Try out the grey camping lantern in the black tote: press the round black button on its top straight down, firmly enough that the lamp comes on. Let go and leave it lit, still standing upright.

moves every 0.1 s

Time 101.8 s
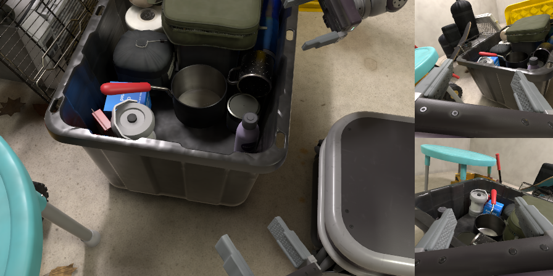C558 R547651420407507464464464586094e597580453 L516642301450507586579544542094e551570255

R500499500 L501499500
R496496498500500499500
R489492495499501496484
R477486492499503492500
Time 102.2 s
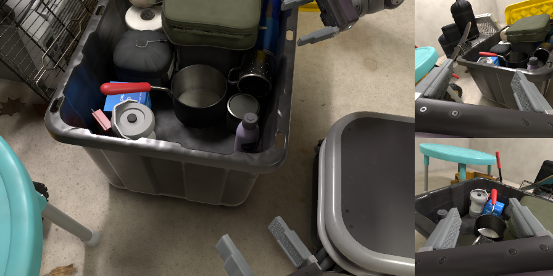C558 R543648418407511466464466587078e593577453 L516642301450507586579544542094e551570255

R465480488499505488485
R459477485500506486500
R457476484502507486484
R457477484503507486500
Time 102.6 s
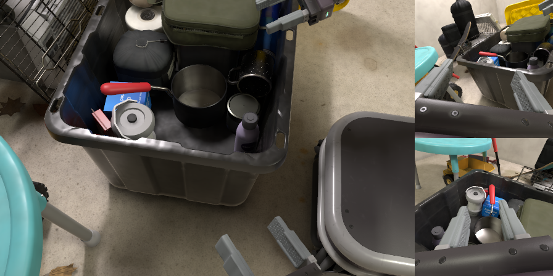C558 R525639412409531474465472590047e567558440 L516642301450507586579544542094e551570255

R457478485504508485484
R457479485506508485500 L500499500
R456479485507509486485
R456480486508509486500
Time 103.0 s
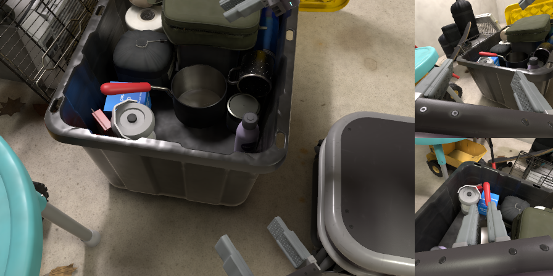C558 R505630405416553489471471591016e551534415 L516642301450507586579544542094e551570255

R455481486509509486484
R456482484508506485500
R455483482505501483500
R456485482502498482500
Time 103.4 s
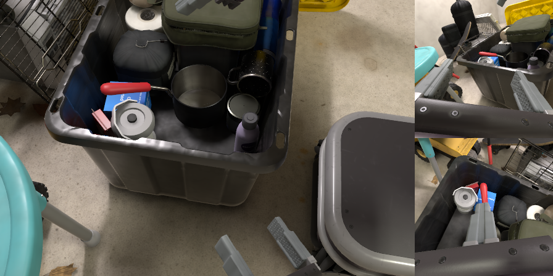C558 R485622397430571499469470590000e548517398 L516642301450507586579544543094e551570255

R456486482501497481500
R458488482500496482500
R465491484500497485500
R473493489501498488500
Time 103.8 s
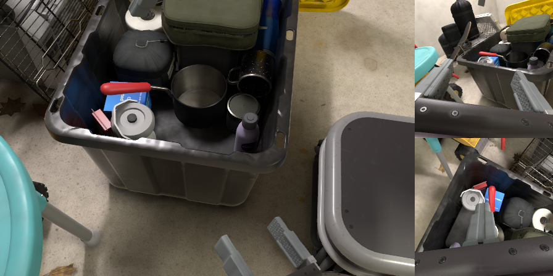C558 R468618389449586497458478588000e545517394 L516642301450507586579544543094e551570255

R483496493501498492500
R492498497500499496500
hold
hold
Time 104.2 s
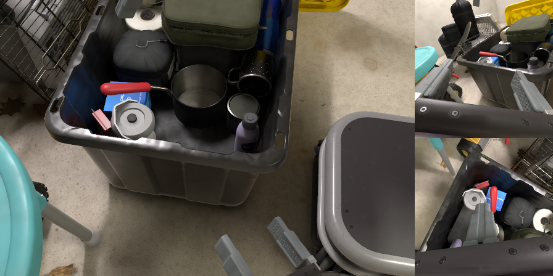C558 R464617387455589497456481588000e543521393 L516642301450507586579544543094e551570255

hold
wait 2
R502499501
hold
hold
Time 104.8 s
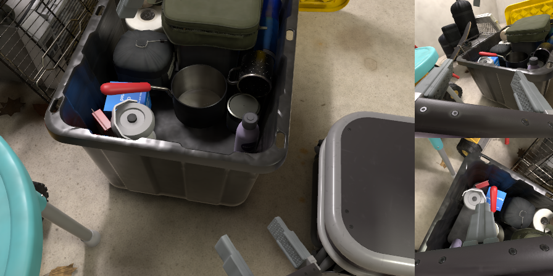C558 R465617388454589497456481588000e543521393 L516642301450507586579544543094e551570255

R501499501
R501500501 L501500500
R500504501e498504500 L501504500e500506500
R500509501e498510500 L501509501e500511500
R501515501e500516500 L500514501e500516501
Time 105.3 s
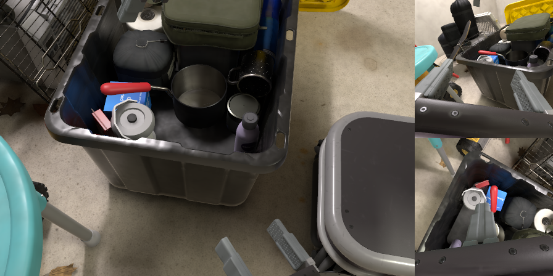C558 R464621388454589497456481588000e543523393 L516645301450507586579544543094e551572255

R501518500e499519500 L500519500e501520501
R501521500e499522499 L501522500e502524501
R501520500e500522500 L501520501e501521501
R501517501e500519500 L500517500e500518500
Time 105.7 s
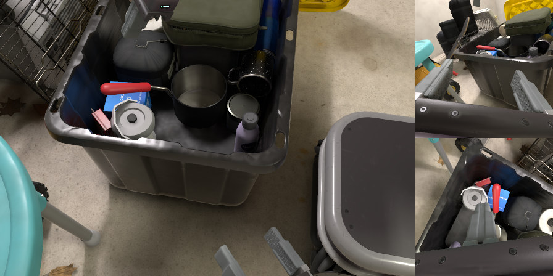C558 R464630388454589497456481588000e543532393 L516655301450507586579544543094e552582255

R501517501e499519500 L500517500e500518500
R500517500e499519500 L501517500e500518500
R500516500e500519500 L501516500e500517500
R501516500e500518500 L500516501e500517500
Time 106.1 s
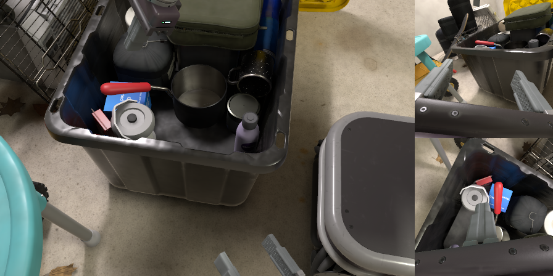C558 R465638388454589497456481588000e543540393 L516663301450507586579544543094e552590255

R501516501e500518500 L500516501e499518500
R501519501e500521500 L501518500e500520500
R501519501e500521500 L501518500e500520500
R500517500e500519500 L500517500e500519500
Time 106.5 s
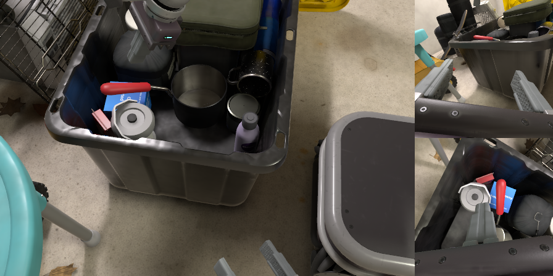C558 R465646388454589497456481588000e543548393 L516671301450507586579544543094e552598255

R500516500e500519500 L500517500e500518500
R501517500e500519500 L500517501e500518500
R501517500e500518500 L500517501e500518500
R500516501e500518500 L501516500e500517500
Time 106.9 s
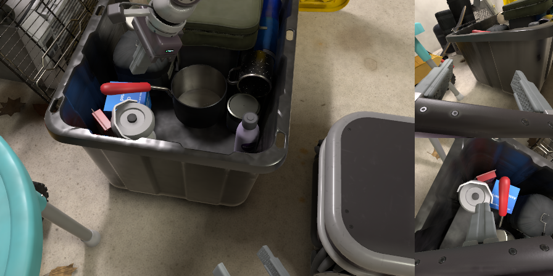C558 R464654388454589497456481588000e543556393 L516679301450507586579544542094e552606255

R500517501e500519500 L501517500e501519500
R501516500e500518500 L500516500e500518500
R501516500e500518500 L500516501e499518500
R501517500e500519500 L500517500e500518500
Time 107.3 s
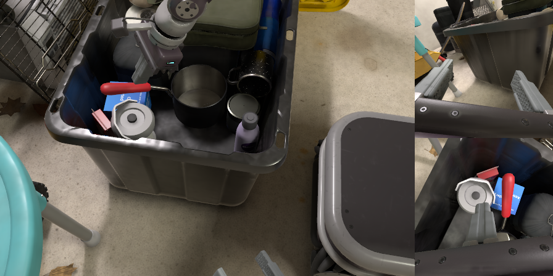C558 R464662388454589497456481588000e543564393 L516687301450507586579544542094e552614255

R501518501e500519500 L501517500e500519500
R500517500e500519500 L501517500e500518500
R500517500e500519500 L500517500e500518500
R500514500e500517500 L500515501e499516500
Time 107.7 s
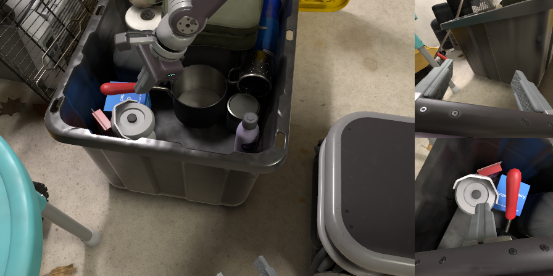C558 R464670388454589497456481588000e543572393 L516695301450507586579544543094e552622255

R501510501e501513500 L501510501e498511499
R501505501e501508500 L501505500e499506499
L500501500
hold
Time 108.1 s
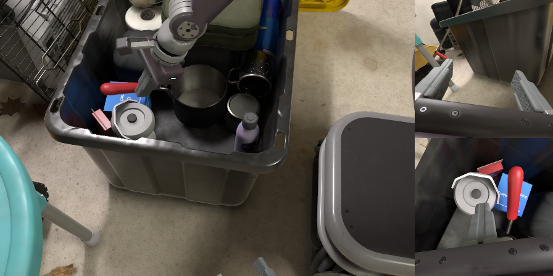C558 R464672388454589497456480588000e543575393 L516697301450507586579544543094e551625255

hold
hold
hold
R494504496
R487509493500499500500
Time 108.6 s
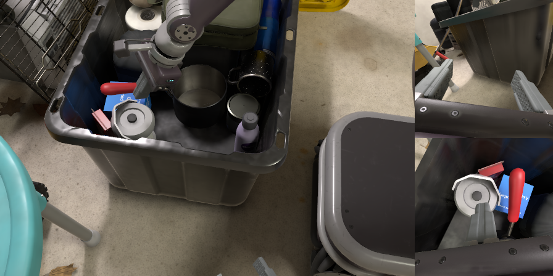C558 R463674387455589497456481588000e543577393 L516697301450507586579544543094e551625255

R483513491500498500500
R483515490
R487517492500499501500
R492518495
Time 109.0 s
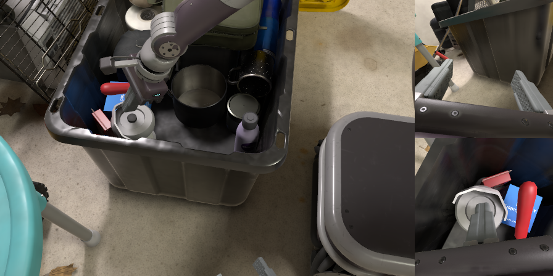C558 R456681383455589496454481587000e541591391 L516697301450507586579544542094e551625255

R496516498
R499513499
R500510500
R500507501
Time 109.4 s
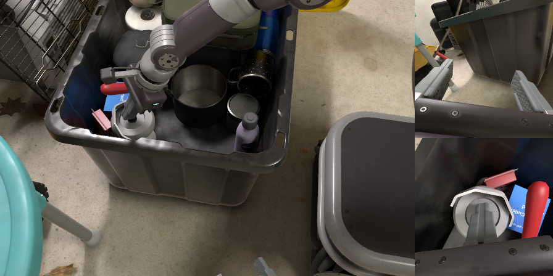C558 R455687383455589496454480587000e540599391 L516697301450507586579544543094e551625255

R500505501
R501504501
R501503500
hold
hold
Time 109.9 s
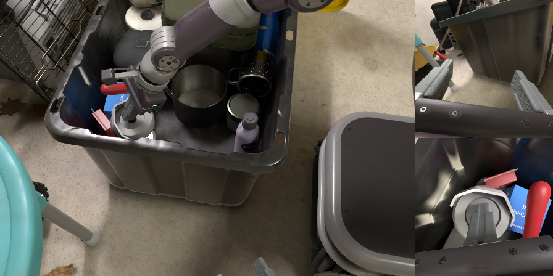C558 R455687383454589496454480587000e541600391 L516697301450507586579544542094e551625255

R502493500
R503482501
R506468501
R509457501500500500540
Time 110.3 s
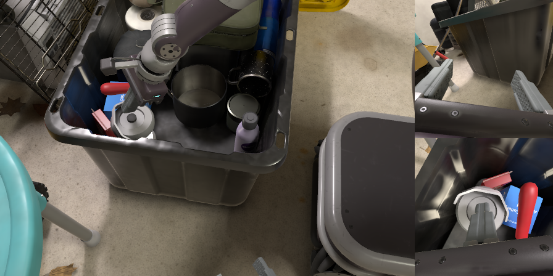C558 R457678383454589496454480587000e541591391 L516697301450507586579544543094e551625255

R516454502500500499540
R521457502500500499540
R521465502500500500540
R518475502500500499540
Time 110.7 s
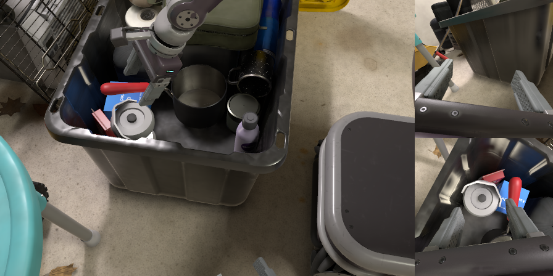C558 R465661384454589496454480587079e545569391 L516697301450507586579544543094e551625255

R510488501500500499527
R503496501
hold
hold
R501499500
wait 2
R500498500
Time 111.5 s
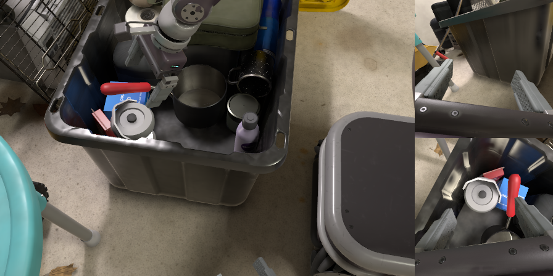C558 R467659384454589496454480587094e547565391 L516697301450507586579544543094e551625255

hold
hold
hold
hold
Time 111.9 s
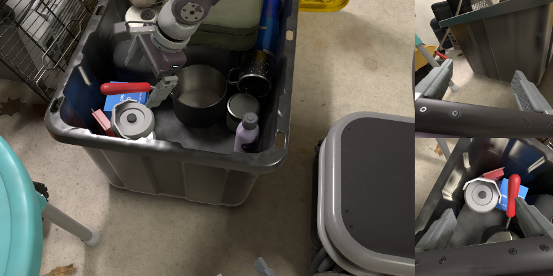C558 R466659384454589496454480587094e547565391 L516697301450507586579544543094e551625255

hold
hold
hold
hold
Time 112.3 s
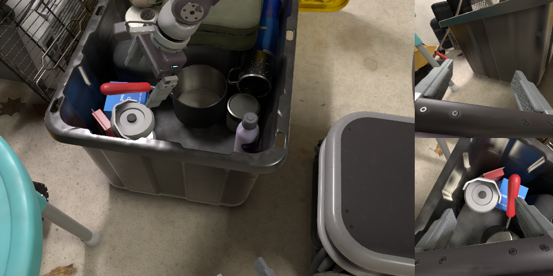C558 R466659384454589496454480587094e547565391 L516697301450507586579544543094e551625255

done
